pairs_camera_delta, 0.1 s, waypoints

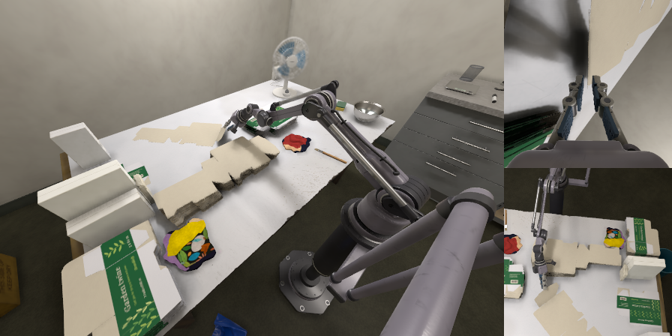R -141 -240 989, -61 16 78, -72 -53 -45, 14. Camera 1386, 0 -68 -73

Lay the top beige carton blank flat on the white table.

position x=+0 y=-14 z=-15 rotation rx=-2.3 ry=+1.8 rz=+2.3
